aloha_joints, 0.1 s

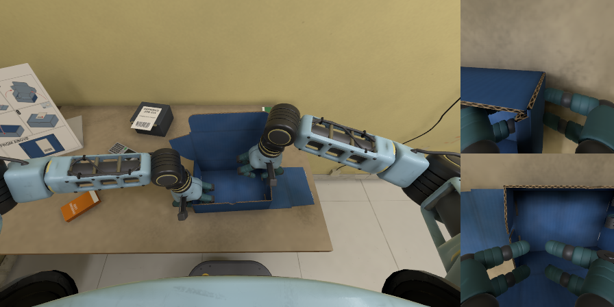R joints 58 39 -73 115 66 -89 -22, 401 -79 87, 4 13 -99, -6 99 12, 17, tips 19 -16 109, 19 17 109, -19 17 109, -19 -17 109. L joints 63 49 -97 121 62 -66 -11, 342 101 7, 1 -19 -98, -5 98 -20, 12, tips 19 14 107, 19 -14 108, -19 -14 108, -19 14 108. Torso joints 673. Base. Head 0 56. Camera 124 0 601, 56 0 -83, 0 -100 0
[1.106, 0.852, -1.696, 2.115, 1.087, -1.146, -0.184, 0.11, 0.019, 0.014, 0.107, 0.019, -0.014, 0.108, -0.019, -0.014, 0.108, -0.019, 0.014, 0.108, 1.004, 0.677, -1.274, 2.014, 1.149, -1.549, -0.379, 0.15, 0.019, -0.016, 0.109, 0.019, 0.017, 0.109, -0.019, 0.017, 0.109, -0.019, -0.017, 0.109, 0.673, 0.000, 0.000, 0.000, -0.002, 0.976]

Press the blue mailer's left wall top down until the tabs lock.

[1.104, 0.852, -1.697, 2.115, 1.085, -1.144, -0.184, 0.09, 0.019, 0.014, 0.107, 0.019, -0.013, 0.108, -0.019, -0.013, 0.108, -0.019, 0.013, 0.107, 0.956, 0.616, -1.212, 2.000, 1.137, -1.382, -0.354, 0.08, 0.019, -0.011, 0.109, 0.019, 0.012, 0.109, -0.019, 0.012, 0.109, -0.019, -0.012, 0.109, 0.673, 0.000, 0.000, 0.000, -0.003, 0.976]
